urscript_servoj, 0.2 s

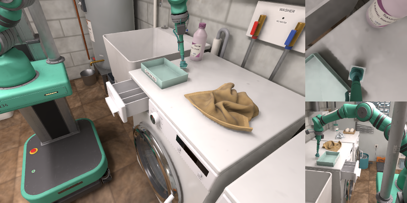R joints -70 44 8 57 -19 68 81, 321 710 885, 7 19 -98, 50 84 20, 0. Torso joints 497. Camera 874 220 1237, -67 39 -63, 49 87 1
servoj([-1.2181, 0.7759, 0.1467, 0.9976, -0.3288, 1.1912, 1.4191])
rq_move(255)
set_torso([0.497])

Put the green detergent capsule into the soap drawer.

servoj([-1.2184, 0.6985, 0.1473, 1.0397, -0.3309, 1.1896, 1.4210])
